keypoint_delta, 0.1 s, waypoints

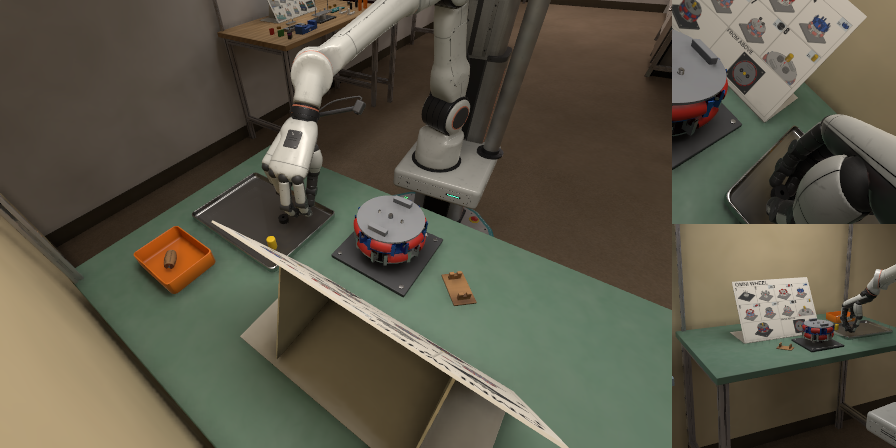R -98 509 581, 0 100 0, -40 0 -92, 12, tips 23 52 175, 34 84 177, 8 86 177, -14 58 83, -30 58 75. Camera 555, -4 71 71, 100 5 0

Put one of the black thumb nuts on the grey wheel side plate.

R500501500495500489505500511t499514495i499494498m501491497r499501497l500501498
